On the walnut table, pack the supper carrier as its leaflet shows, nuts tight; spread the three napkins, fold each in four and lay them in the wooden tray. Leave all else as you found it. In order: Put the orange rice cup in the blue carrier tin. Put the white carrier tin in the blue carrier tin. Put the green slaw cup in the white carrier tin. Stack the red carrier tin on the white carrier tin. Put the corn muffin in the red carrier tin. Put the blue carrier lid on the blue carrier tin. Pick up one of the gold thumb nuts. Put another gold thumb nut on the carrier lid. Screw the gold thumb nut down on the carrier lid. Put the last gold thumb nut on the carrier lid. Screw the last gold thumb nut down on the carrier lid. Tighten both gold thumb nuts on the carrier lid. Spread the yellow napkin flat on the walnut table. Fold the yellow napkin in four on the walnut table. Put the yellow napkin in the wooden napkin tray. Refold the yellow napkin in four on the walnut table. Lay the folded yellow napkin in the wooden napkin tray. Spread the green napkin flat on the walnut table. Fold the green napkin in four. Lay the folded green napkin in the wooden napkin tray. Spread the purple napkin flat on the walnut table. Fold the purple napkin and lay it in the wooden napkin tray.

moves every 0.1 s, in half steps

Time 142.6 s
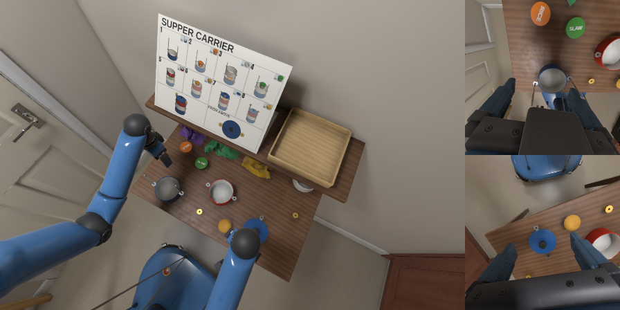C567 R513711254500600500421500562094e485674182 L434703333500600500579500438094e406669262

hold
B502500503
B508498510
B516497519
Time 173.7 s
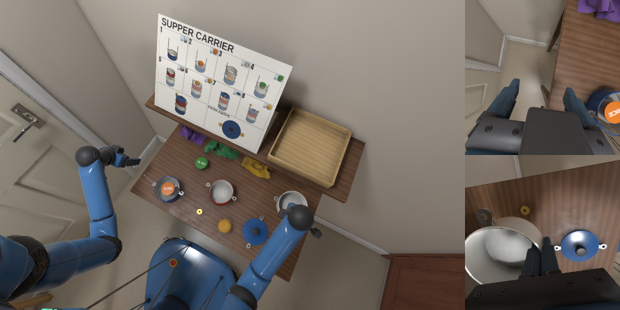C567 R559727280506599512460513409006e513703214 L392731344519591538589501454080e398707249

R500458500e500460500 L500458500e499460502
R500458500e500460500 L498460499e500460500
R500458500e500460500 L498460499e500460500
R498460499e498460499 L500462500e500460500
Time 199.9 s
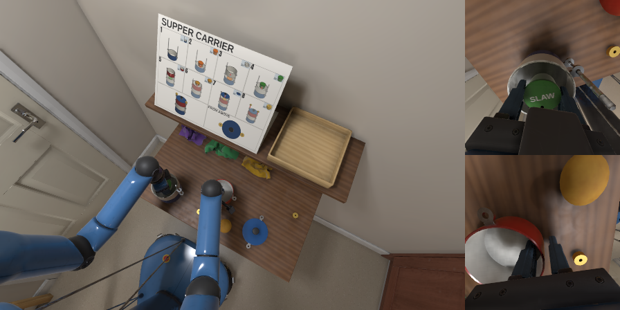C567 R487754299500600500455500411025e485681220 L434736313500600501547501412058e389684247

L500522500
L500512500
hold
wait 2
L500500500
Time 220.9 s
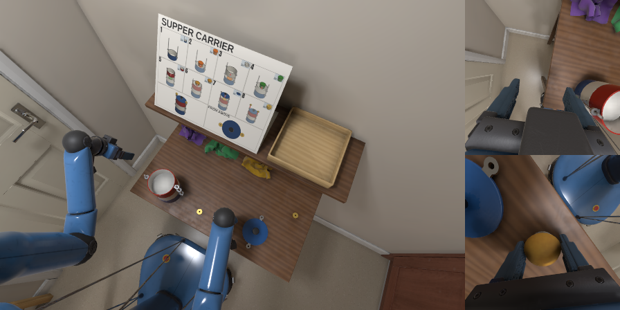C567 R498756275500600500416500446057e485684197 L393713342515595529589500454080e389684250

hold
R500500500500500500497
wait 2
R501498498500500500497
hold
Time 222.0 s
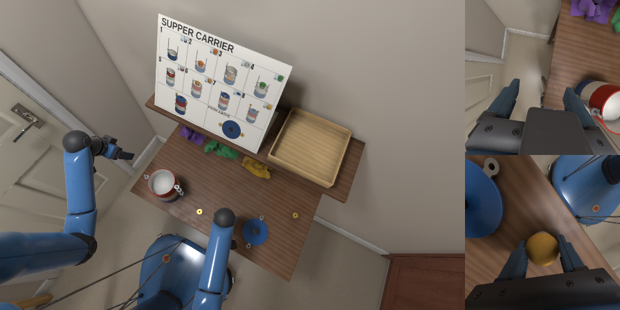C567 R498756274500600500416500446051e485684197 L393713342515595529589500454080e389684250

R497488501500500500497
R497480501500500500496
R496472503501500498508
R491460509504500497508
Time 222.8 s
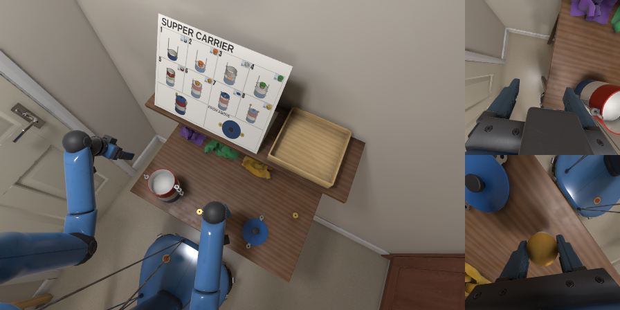C567 R492738281504600507416507446049e485684197 L393713342515595529589500454080e389684250

R468440536513500495500
R468440536511500494500
R468438536512500493500
R468438536511500494500
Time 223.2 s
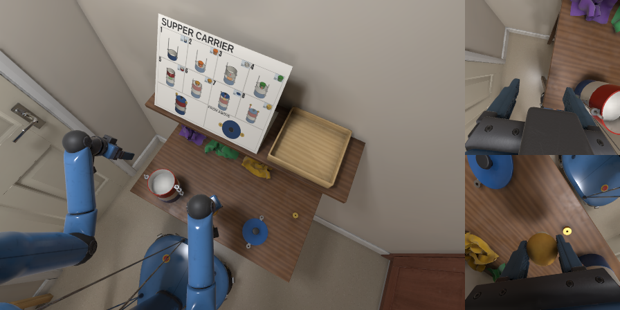C567 R485724289509598516416516447048e485684201 L393713342515595529589500454080e389684250

R466440535511500494500
R461446537509500495500
R454452538506500496500
R448462540503500499500
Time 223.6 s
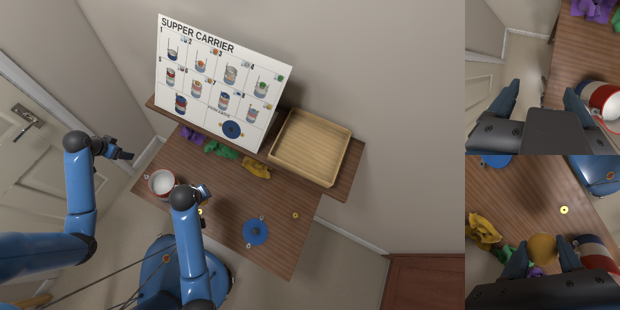C567 R475713297512597522417522449048e483683209 L393713342515595529589500454080e389684250

R443472537499500502500
R439478536496498503500
R435480536494498504500
R432484532493500506500
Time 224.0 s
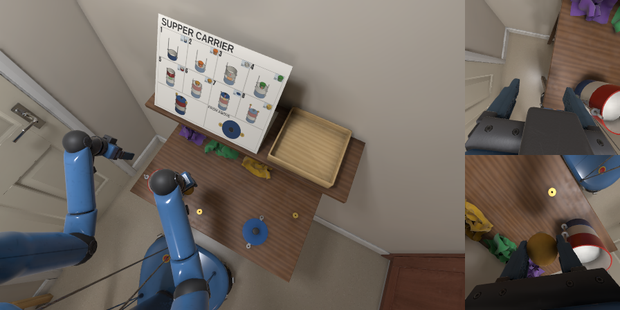C567 R463709304511597520417520448048e478681221 L393713342515595529589500454080e389684250

R431488530493500506500
R426494525489500506500
R424500522486500507500
R427504519487500509500
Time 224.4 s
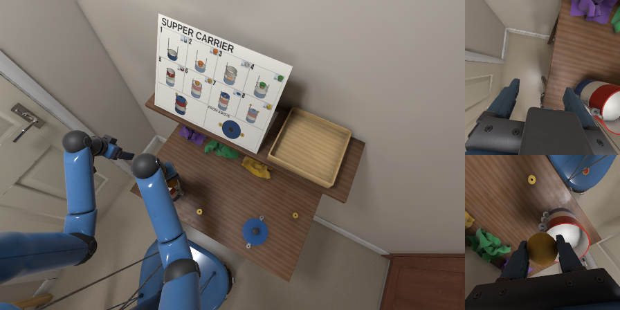C567 R447708310507599511416512447048e471676233 L393713342515595529589500454080e389684250

R433506515487500509500
R448512511488500507500
R462518506490500507500
R477526502494500504500
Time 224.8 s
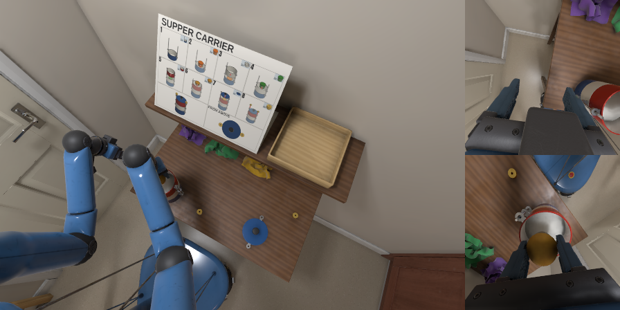C567 R434711313501600501416502446048e466671240 L393713342515595529589500454080e389684250

R488532501496500503500
R496534500
R500536500499500502500
R500538500
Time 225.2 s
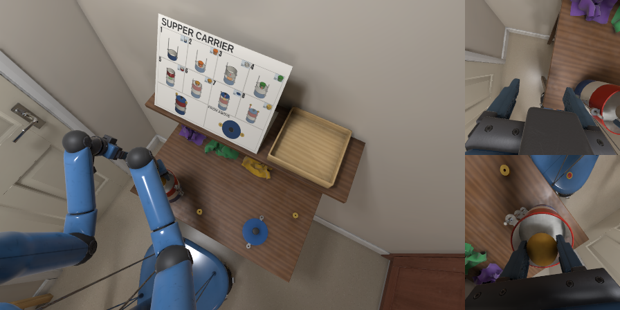C567 R434719313500600500416500446048e466671240 L393713342515595529589500454080e389684250

R500538500
R501534498
R501526498
R500518500
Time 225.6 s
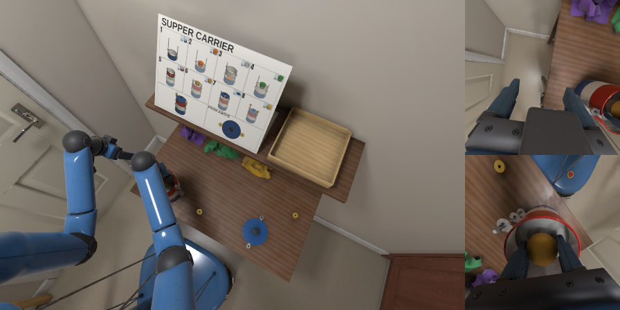C567 R434726313500600500416500446048e466671240 L393713342515595529589500454080e389684250

R500510500
R500504500
hold
hold
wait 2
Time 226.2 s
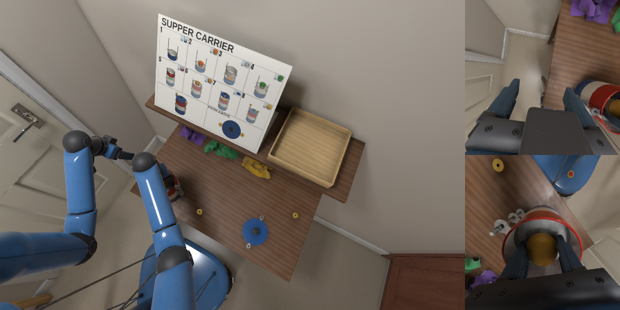C567 R434727313500600500416500446048e466671240 L393713342515595529589500454080e389684250

R500502500
R500504500
R500506500
R500506500
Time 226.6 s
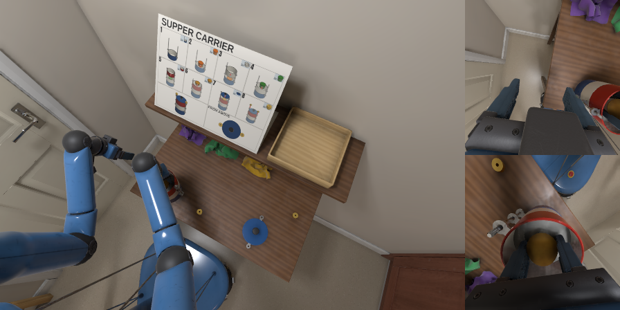C567 R434728313500600500416500446048e466671240 L393713342515595529589500454080e389684250

R500504500
R500502500
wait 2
R501500498500500500512
hold
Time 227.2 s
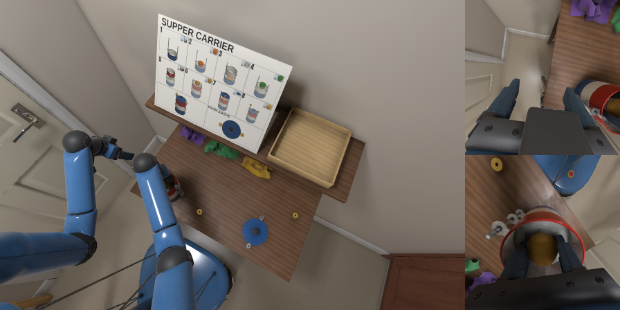C567 R434729313500600500416500446048e466671240 L393713342515595529589500454080e389684250

hold
hold
hold
hold
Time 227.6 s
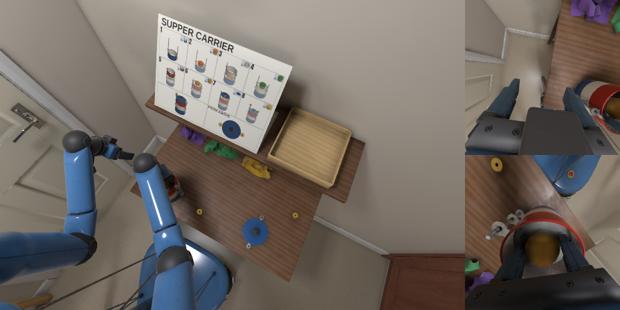C567 R434729313500600500416500446060e466671240 L393713342515595529589500454080e389684250

R500500500500500500503
hold
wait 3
R498498499
R498492499
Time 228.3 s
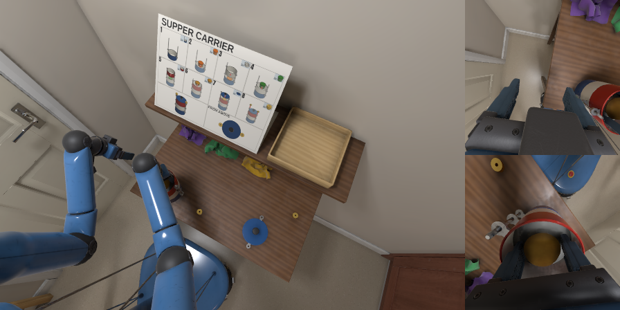C567 R433729313500600500416500446063e466671240 L393713342515595529589500454080e389684250

R500484500
R500472500
R500462500
R500454500
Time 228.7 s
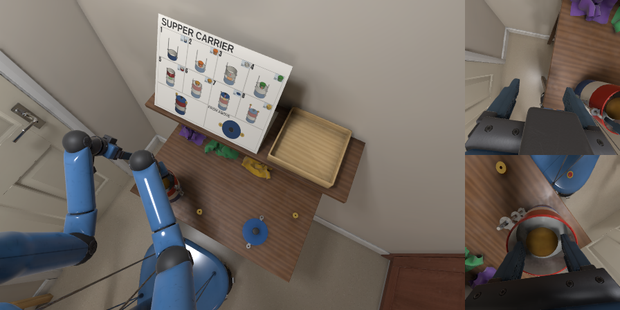C567 R433722313500600500416500446063e466671240 L393713342515595529589500454080e389684250

R503452499
R508454497503502499500
R520458496504504497500
R536468490505508498500
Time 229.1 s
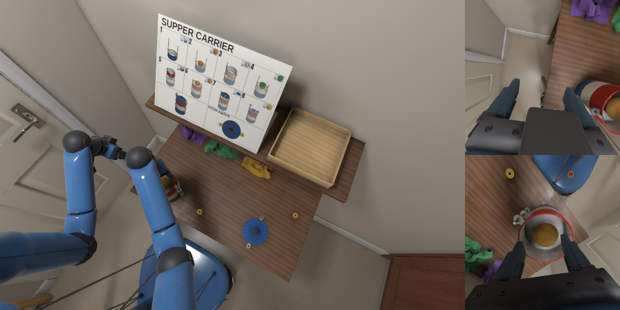C567 R436712312501600502415502448063e466671240 L393713342515595529589500454080e389684250

R551478484508512497500
R564488481511516494500
R571496480511518494500
R573502477511520496497
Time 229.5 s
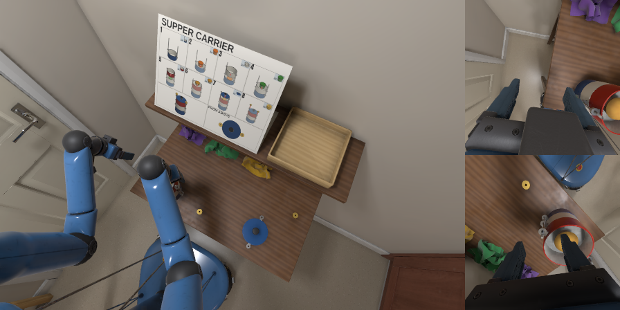C567 R451710308504599510409508459063e472676232 L393713342515595529589500454080e389684250

R574508475511520496497
R574516475508520497500
R571520476507520499497
R567522474507520499496
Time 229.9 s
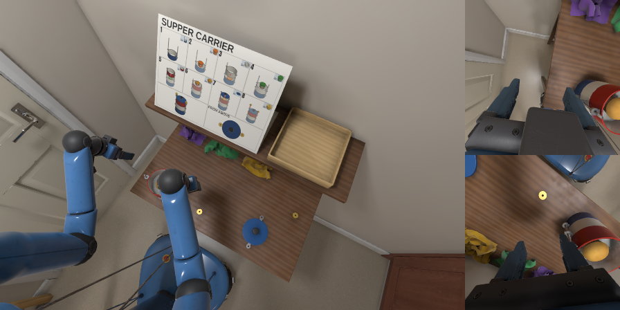C567 R467714302507598516404511475056e479681221 L393713342515595529589500454080e389684250

R568524472504520500500
R569526470504520502500
R567528470502522501500
R566530467499522502497
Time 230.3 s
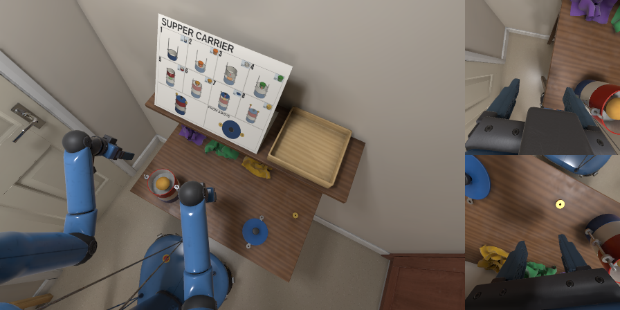C567 R480719297508598517401510489056e483683211 L393713342515594529589500454080e389684250

R564530466496522505500
R562532467495522506500
R560532466493522506500
R561534464494522504500
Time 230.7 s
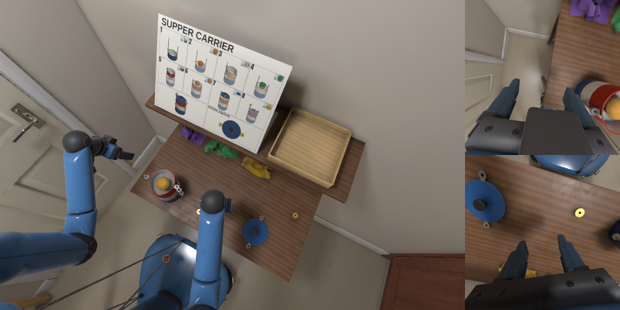C567 R496727288506599511400505507053e485684204 L393713342515595529589500454080e389684250

R563534465494522504500
R563534465493522506497
R563532465493522506500
R560532466493522506500
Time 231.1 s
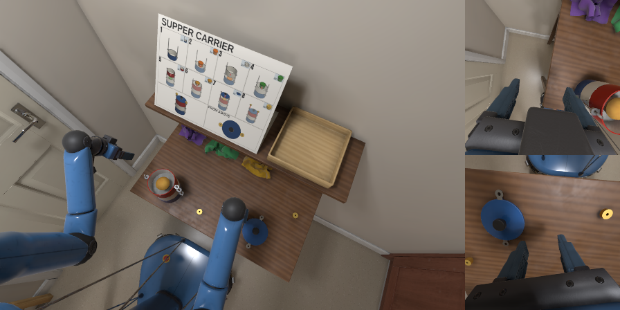C567 R510734281503600505403502524051e486684202 L393713342515594529589500454080e389684250

R560532466493522506496
R562534467494522504500
R562534467495520502500
R558536470497518501500
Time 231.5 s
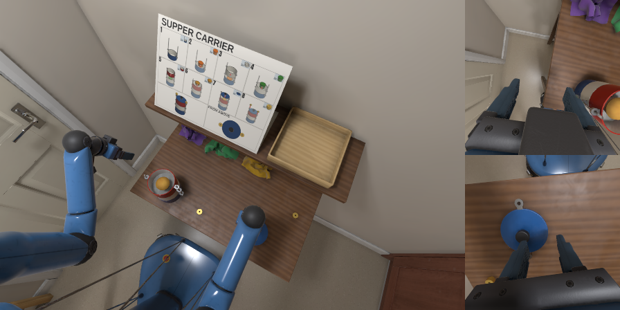C567 R523742274500600500408500539049e487684202 L393713342515595529589500454080e389684250

R549536475498514499500
R536536479498510499500
R524534487500506500500
R514532493500504500500
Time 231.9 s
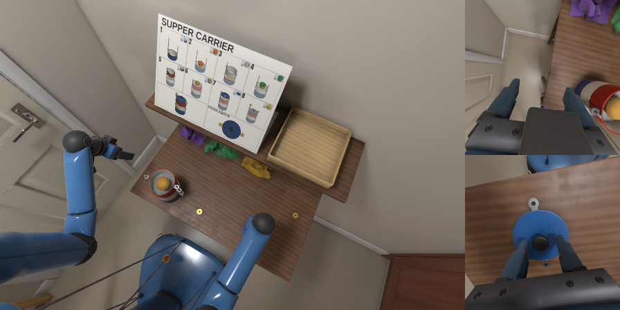C567 R531750270499600500411499545049e488684202 L393713342515595529589500454080e389684250

R505528498
R501520498
R500512500
R500506500
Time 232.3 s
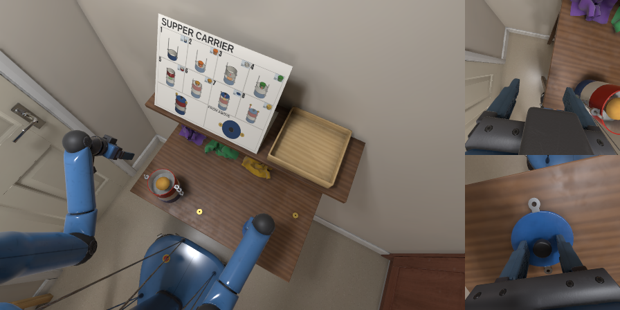C567 R531754270499600500411500546049e489684203 L393713342515595529589500454080e389684250

hold
hold
R498500499501500498460
R498500499500500500460
R500500500500500500460
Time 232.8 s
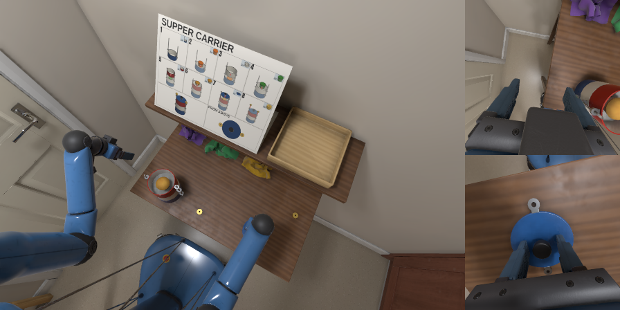C567 R531755270500600500411500546049e489684203 L393713342515595529589500454080e389684250

R500500500500500500460
R500500500500500500469
hold
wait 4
R500494500
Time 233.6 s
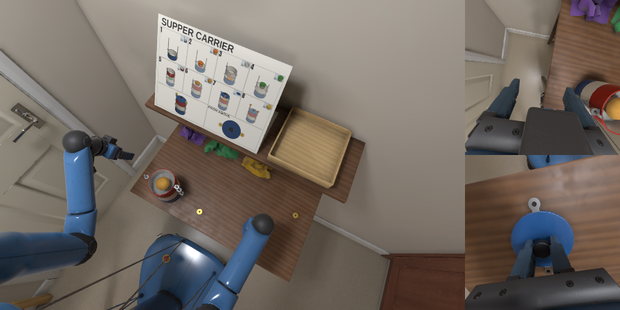C567 R531755270500600500411500546029e489684203 L393713342515595529589500454080e389684250

R498488499
R497478501
R494468504500498500500
R488462507501492498500
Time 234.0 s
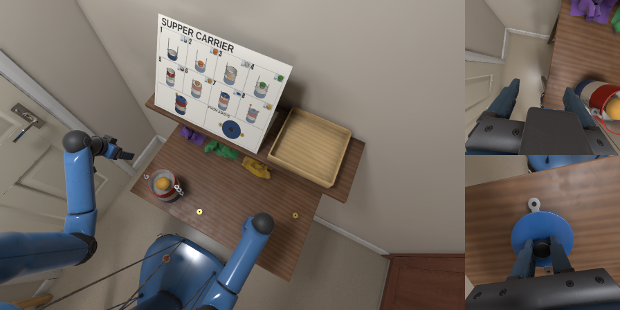C567 R530749270500600500410500545029e488684202 L393713342515595529589500454080e389684250

R482460511502486496500
R474458519504480495500
R467458524505474494500
R463458527505468494500
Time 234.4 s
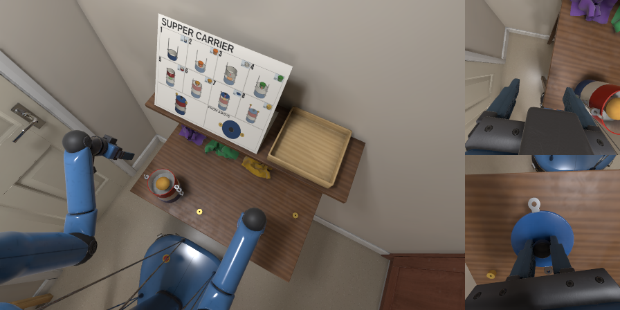C567 R525741274504600503405503531029e487684200 L393713342515595529589500454080e389684250

R460460528505468494500
R460460528505468494500
R460460528505468494500
R460458528507468494500
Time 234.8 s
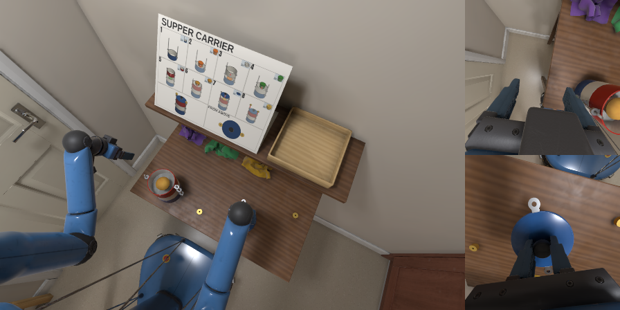C567 R515731281508599509400508504029e486684200 L393713342515595529589500454080e389684250

R460458528507468494500
R460458528505468494500
R460458530506468492500
R458460529506468492500
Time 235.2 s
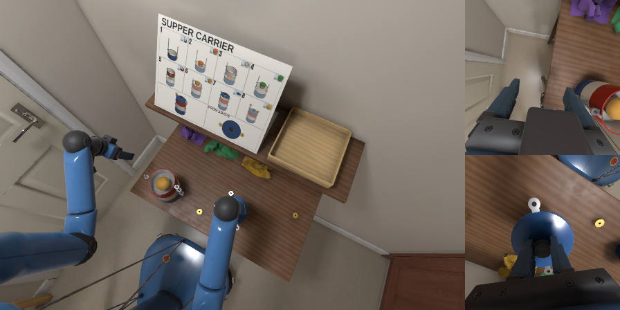C567 R506722287511598516403514480029e486684201 L393713342515595529589500454080e389684250

R459462527505468494500
R457464526503468495500
R452468526501468494500
R449472525500468496500
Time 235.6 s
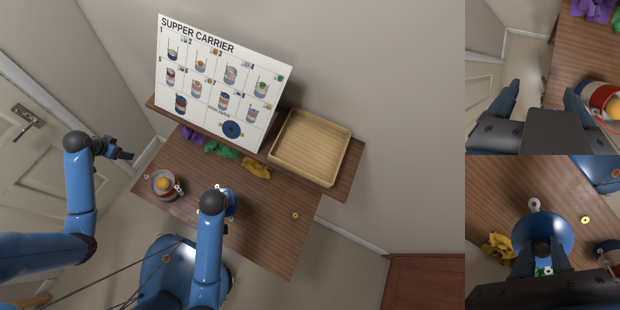C567 R496715293511597521412519457029e485684205 L393713342515595529589500454080e389684250

R445476523498468495500
R443478522496468494500
R442478524495468496500
R442480521494466495500
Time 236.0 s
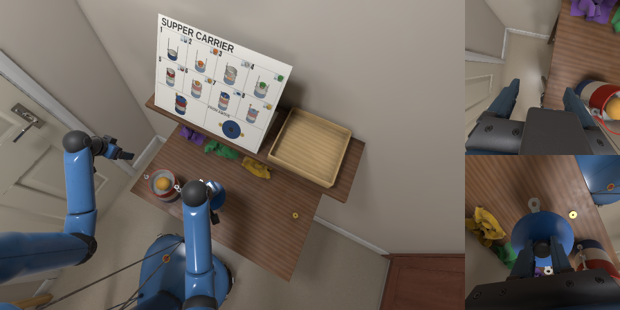C567 R483710298510597520426521436029e484683211 L393713342515595529589500454080e389684250

R442480521494466495500
R443480522495468496500
R444480520495470496500
R438482520495472497500
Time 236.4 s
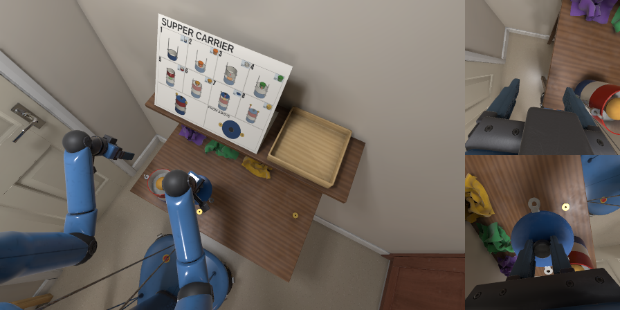C567 R472706302510598519442521421029e480681219 L393713342515595529589500454080e389684250

R433486521494474499500
R425490524490476502500
R418494524488480503500
R414496524487482505500
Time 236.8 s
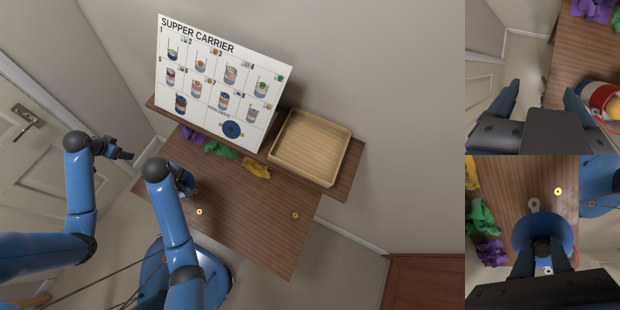C567 R453704308506599511459513410029e474677230 L393713342515595529589500454080e389684250

R414498524487484505500
R420500520489486506500
R431502516489488506500
R448508511491490505500
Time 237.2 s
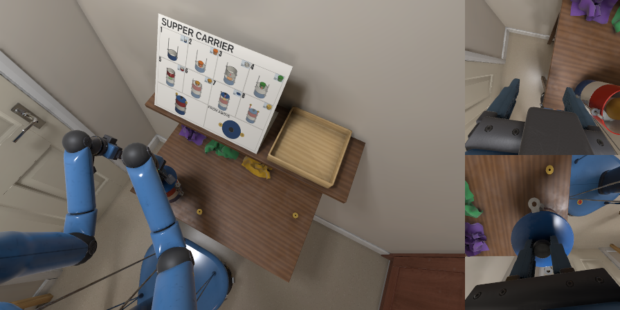C567 R436705312502600502469503405029e466671240 L393713342515595529589500454080e389684250

R468512507494494504500
R485516504496496503500
R496518500
R501518498
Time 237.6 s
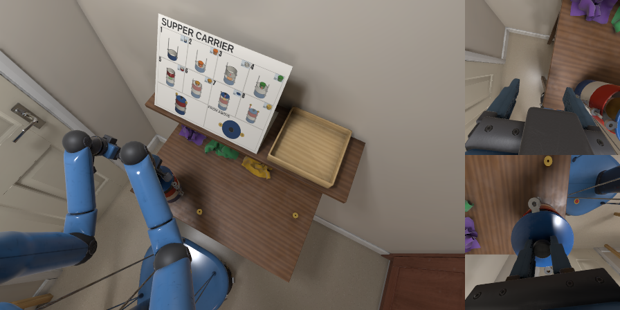C567 R433709313500600500471500404029e465670242 L393713342515595529589500454080e389684250

R501516498
R500510500
R500504500
hold
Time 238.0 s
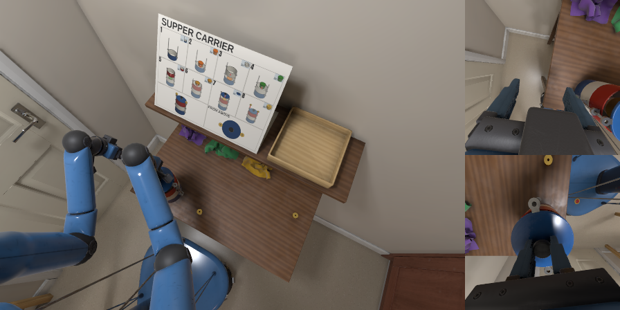C567 R433711313500600500471500404029e465670241 L393713342515595529589500454080e389684250

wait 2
R500500500
R500502500499502502500
R500502500
R500502500
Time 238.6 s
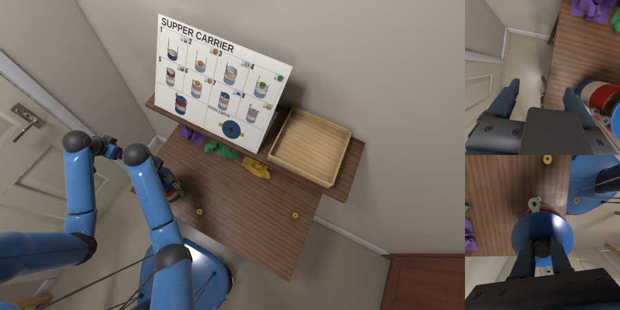C567 R433712313500600500470500405029e465670241 L393713342515595529589500454080e389684250

R500502500
R500504500
R500504500
R500504500
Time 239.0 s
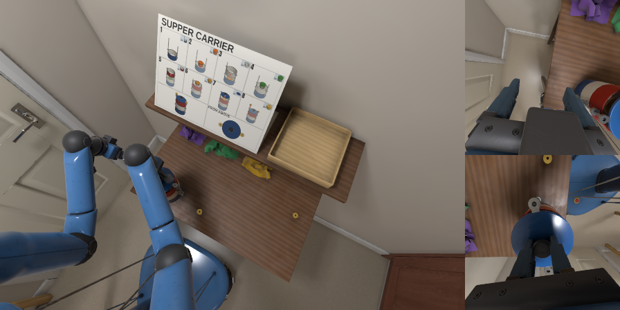C567 R433713313500600500470499405029e465670241 L393713342515595529589500454080e389684250

R500502500
R501504498
R501504498
R500504500
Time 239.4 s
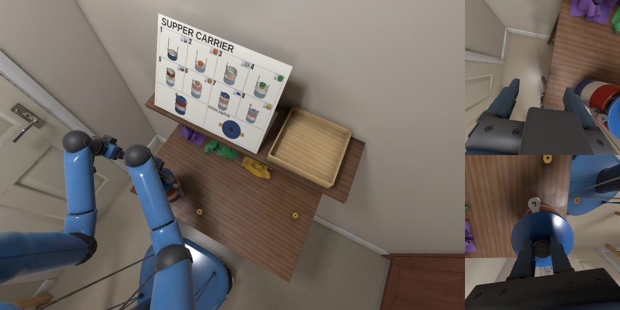C567 R433714313500600500470500405029e465670241 L393713342515595529589500454080e389684250

R500504500
R500504500
R500506500
R500506500
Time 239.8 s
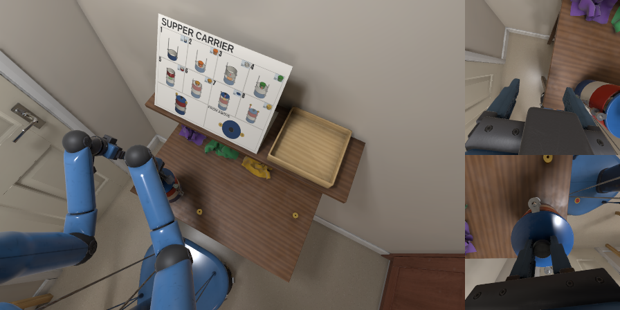C567 R433715313500600500470500405029e465670241 L393713342515595529589500454080e389684250

R500506500
R500506500
R500506500
R501506498
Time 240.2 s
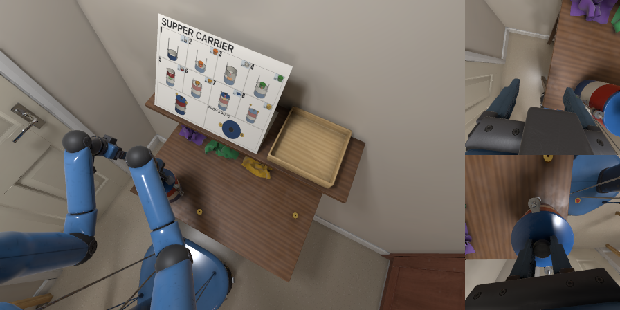C567 R433717313500600500470499405029e465670241 L393713342515595529589500454080e389684250

R501504498
R501506498
R500508500
R500498500500500500500
